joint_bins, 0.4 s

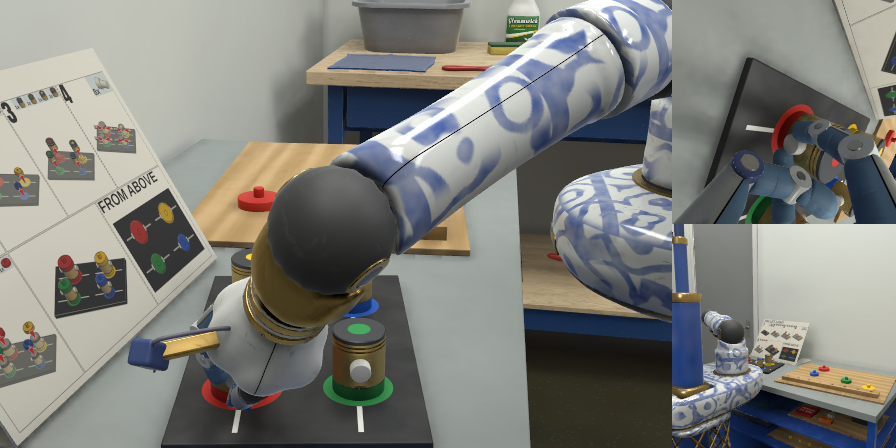R joints -70 79 -39 40 -1 78 139, 503 421 47, 42 -50 -76, 1 -83 56, 25, tips 0 29 102, 15 8 148, -14 7 147. Torso joints 579. Base. Camera 313 980 399, 18 -92 -34, -98 -19 0

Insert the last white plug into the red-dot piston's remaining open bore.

127 125 128 137 128 123 127 18 128 128 128 128 128 128 128 128 128 128 128 128 128
